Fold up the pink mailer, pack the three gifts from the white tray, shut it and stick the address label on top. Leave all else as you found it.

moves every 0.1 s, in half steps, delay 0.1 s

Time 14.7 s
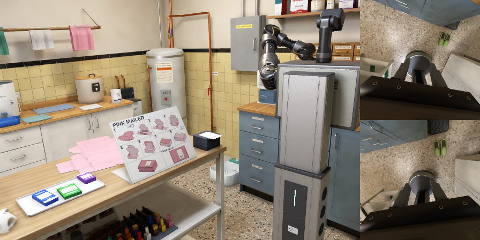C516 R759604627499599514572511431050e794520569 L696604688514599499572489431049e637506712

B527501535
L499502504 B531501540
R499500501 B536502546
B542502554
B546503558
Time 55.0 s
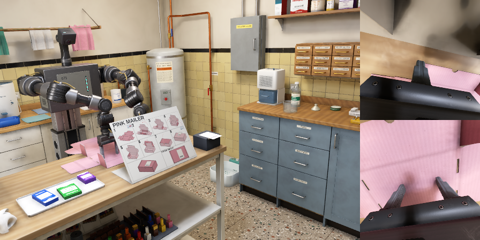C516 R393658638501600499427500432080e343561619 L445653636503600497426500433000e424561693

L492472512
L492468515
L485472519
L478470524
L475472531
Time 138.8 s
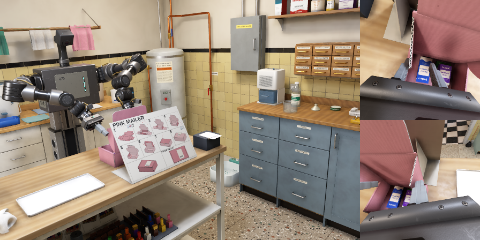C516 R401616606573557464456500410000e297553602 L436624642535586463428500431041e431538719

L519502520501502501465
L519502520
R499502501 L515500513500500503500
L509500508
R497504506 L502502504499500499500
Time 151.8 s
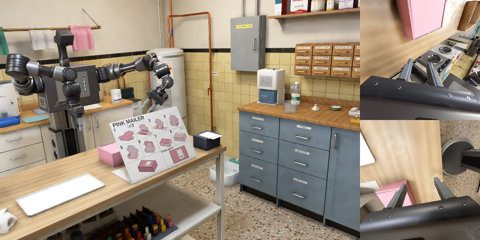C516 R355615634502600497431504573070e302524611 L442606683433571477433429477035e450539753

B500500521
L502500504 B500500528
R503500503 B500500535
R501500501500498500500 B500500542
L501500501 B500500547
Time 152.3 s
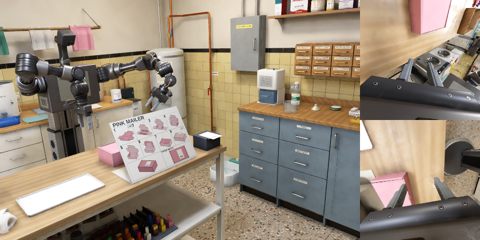C516 R366615640503600497425504566070e313524611 L447606697436571470436429470035e449539766

B500500553
R500498503 B500500558
L500500503 B500500564
B500500568
B500500573
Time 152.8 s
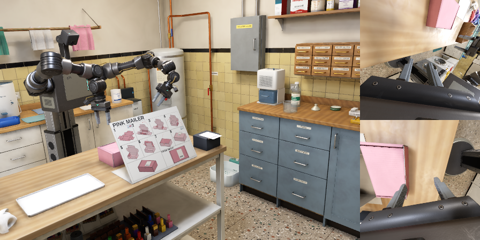C516 R387615656503600498412504547070e341524617 L455606729443571457444429457035e443539795

B500500576
R500500500 B500500580
L499498501 B500500581
B500500584
B500500586
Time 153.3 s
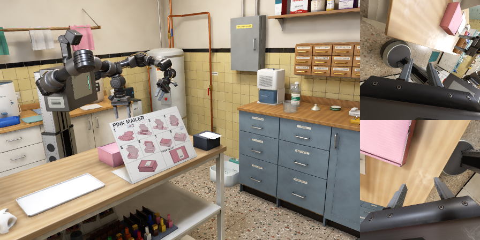C516 R410615685504600499402504520070e376524633 L454606774458570443458429443035e423539833

B500500586
B500500585
B500500586
B500500584
B500500582
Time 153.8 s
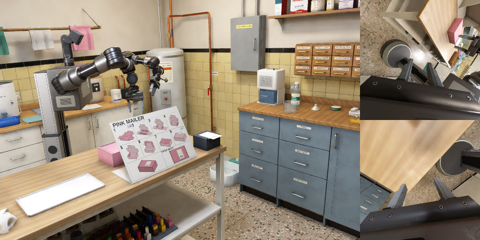C516 R424615722504600500401504489070e409524663 L438606821478570432478429433035e390539867

B500500581
B500500578
B500500575
B500500571
B500500566
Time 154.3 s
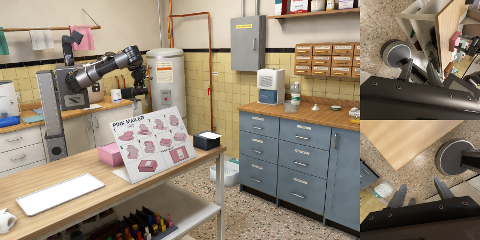C516 R426615762503600501409504458070e431524704 L408606860500570429500429430035e344539890

B500500561
L500500497 B500500556
B500500549
R500500497 B500500544
L501500499 B500500537
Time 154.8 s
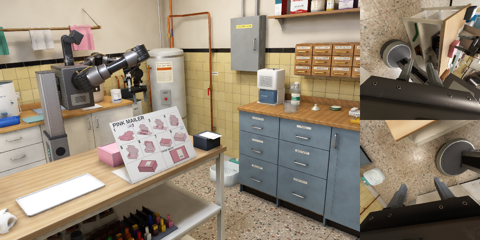C516 R421615786503600502419504441070e437524731 L384606878515570431514429431035e315539896

B500500531
L503500497 B500500524
B500500517
R503500497 L503498497 B500500510
B501500504
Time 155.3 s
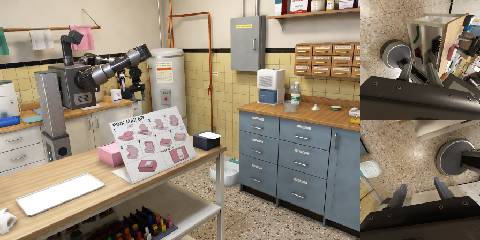C516 R417615796503600502424504435070e438524741 L373606885520570432520429432035e304539897

B507500502
B516500505
B527500509
B536501513
B545501516
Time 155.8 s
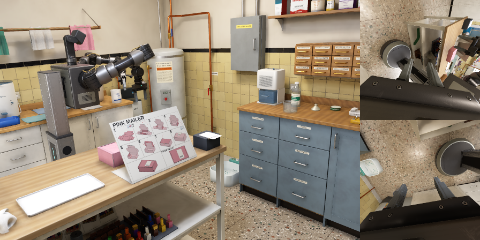C516 R424615805503600503426504433070e446524752 L377605893522571433522429433035e307539903

B551501517
B557501518
B562501522
B565501523
B567502524
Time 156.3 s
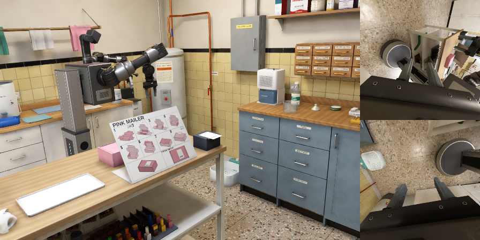C516 R442615835503600503431504427070e468524783 L390605919527571434527429435035e318539924

B568502525
R497500503 B566502522
B564501520
B559501520
B553501519
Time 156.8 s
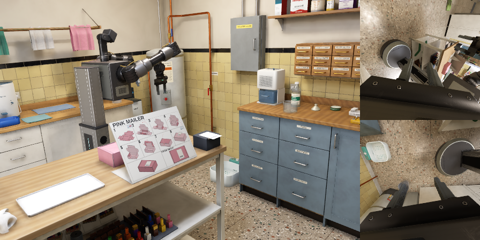C516 R460615870502600503438504422070e490524821 L400606949532570437532429437035e329539948

B546501517
R498496496500502500500 B538501513
R497496494 B529501510
B519500506
B510500502
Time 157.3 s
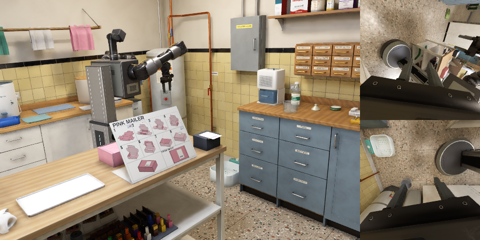C516 R468616890502600502441503419070e501524842 L405606966535570438535429439035e333539961

B504500499
B505500495
B509500489
R503502503 B514500483
B518500477
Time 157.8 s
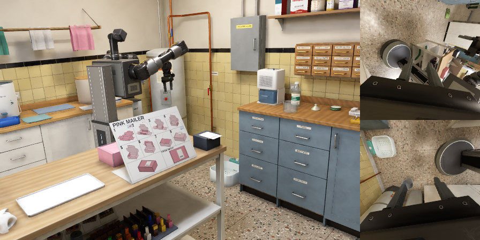C516 R471615889502600503439504421070e503524842 L409605967534571438534429438035e337539964

L507502501 B523500470
R503500497 L504500498 B527499464
B531499459
B535499455
B540498450
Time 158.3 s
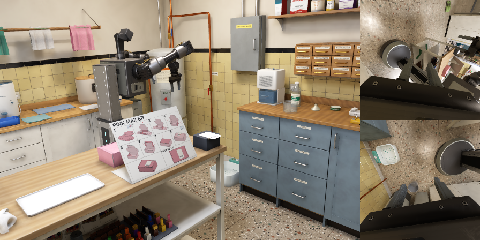C516 R489615887503600503430504429070e513524836 L437605971526571434526429434035e363539976

L504502501 B544498444
B547497440
R504502498 B550497436
B553497432
B556496430
